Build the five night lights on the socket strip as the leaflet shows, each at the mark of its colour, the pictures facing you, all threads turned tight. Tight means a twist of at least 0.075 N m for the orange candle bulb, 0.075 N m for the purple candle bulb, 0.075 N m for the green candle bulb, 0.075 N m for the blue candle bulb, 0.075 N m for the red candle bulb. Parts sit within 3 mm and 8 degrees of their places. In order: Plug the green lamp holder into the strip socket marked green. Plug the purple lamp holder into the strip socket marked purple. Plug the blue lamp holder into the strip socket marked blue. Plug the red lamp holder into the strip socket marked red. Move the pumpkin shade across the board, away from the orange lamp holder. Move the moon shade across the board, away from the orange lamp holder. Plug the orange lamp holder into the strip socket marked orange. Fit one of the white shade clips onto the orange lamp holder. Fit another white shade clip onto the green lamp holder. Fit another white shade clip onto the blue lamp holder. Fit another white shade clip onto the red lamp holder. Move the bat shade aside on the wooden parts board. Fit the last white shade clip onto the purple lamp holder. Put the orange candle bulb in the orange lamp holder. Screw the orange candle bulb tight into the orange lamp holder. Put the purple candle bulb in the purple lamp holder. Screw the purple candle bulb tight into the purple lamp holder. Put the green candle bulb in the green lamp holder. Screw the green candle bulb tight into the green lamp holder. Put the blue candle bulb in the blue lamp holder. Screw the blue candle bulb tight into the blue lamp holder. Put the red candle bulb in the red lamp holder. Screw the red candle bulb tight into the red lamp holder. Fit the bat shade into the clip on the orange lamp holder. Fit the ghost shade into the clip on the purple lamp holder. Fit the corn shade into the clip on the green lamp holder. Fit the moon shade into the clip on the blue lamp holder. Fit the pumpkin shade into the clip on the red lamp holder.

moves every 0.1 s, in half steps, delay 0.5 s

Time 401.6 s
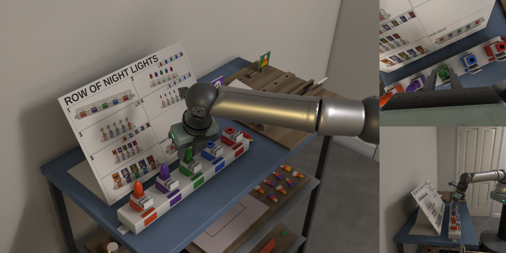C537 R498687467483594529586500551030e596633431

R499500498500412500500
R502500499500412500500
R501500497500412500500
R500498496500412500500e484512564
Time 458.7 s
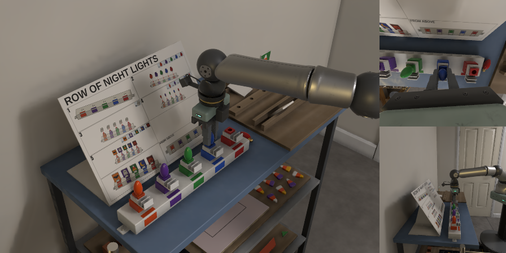C537 R513687481500600500566500575020e595625443

R500502500500608500500e497512497
R500502500500600500500
R500502500500576500500
R500502500500548500510
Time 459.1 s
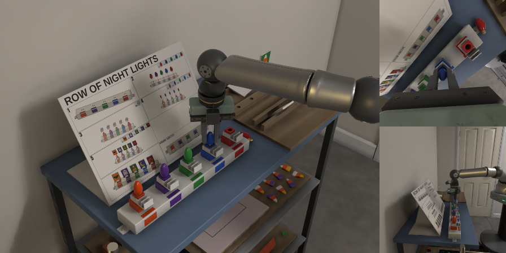C537 R513687481500600500600500498020e595628441

R500502500500524500500
hold
hold
hold
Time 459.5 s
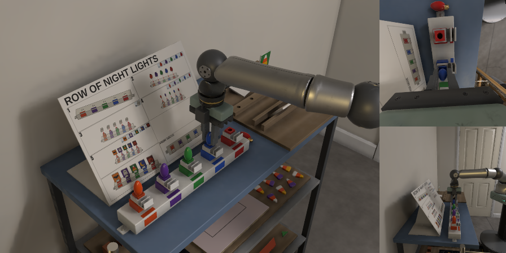C537 R513688481500600500573500432020e594630441

hold
R500500500500484500500
R500498500500462500500e498502501
R500498500500434500500
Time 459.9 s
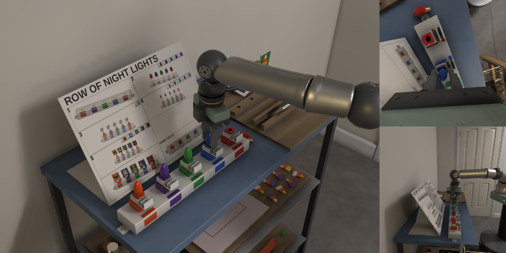C537 R513688481500600500548500412030e594630441

R500500500500410500500
R500500500500396500500e501496502
R500500500500390500500
R499500498500386500500
R500498500500386500500
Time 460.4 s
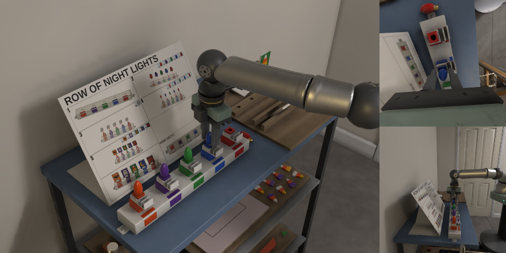C537 R513688482500600500565500424030e594630441

R501500502500388500500e501494504
R501500502500388500500
R500500500500386500500
R500498500500386500500
